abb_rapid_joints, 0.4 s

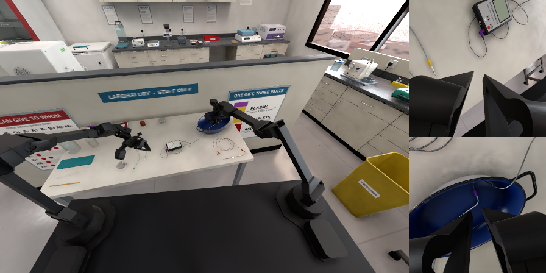R joints 32 51 43 -1 63 21, 613 -129 894, 34 19 -92, -22 97 12, 15. L joints 18 6 118 34 48 148, 397 270 904, 7 -46 -89, -49 -79 37, 14. Camera -126 -7 1509, 70 -6 -71, -9 -100 0
T_ROB_R: MoveAbsJ [32.0,51.2,42.7,-1.2,63.1,20.6], vmax, fine, tool0;
T_ROB_R: g_MoveTo 14.9;
T_ROB_L: MoveAbsJ [18.3,5.9,118.0,33.9,47.9,148.2], vmax, fine, tool0;
T_ROB_L: g_MoveTo 14.3;

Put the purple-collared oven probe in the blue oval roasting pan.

T_ROB_R: MoveAbsJ [32.0,33.4,68.9,-1.5,54.7,21.1], vmax, fine, tool0;
T_ROB_L: g_MoveTo 13.8;
